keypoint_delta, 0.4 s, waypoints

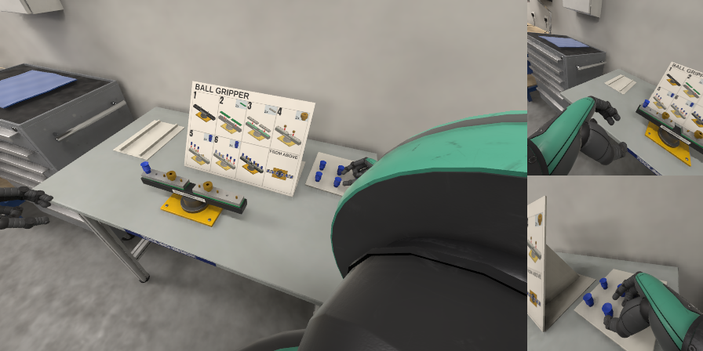R 279 510 522, -72 68 15, 15 -6 99, 19, tips 15 23 125, 15 71 125, 6 43 74, -10 40 66, -21 39 60. L -455 384 284, 66 64 39, 51 0 -86, 40, tips 15 -19 124, 24 -75 125, 7 -74 125, -10 -40 66, -22 -39 59. Base. Head -42 43. Camera 567, 1 70 72, 100 -2 0

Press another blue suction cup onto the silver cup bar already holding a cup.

R484519508503501504501501495t500500500i500500500m500501500r500500500l500500500 L500500500502501497497501505t500500500i500500500m500500500r500500500l500500500 B500500500 E501500
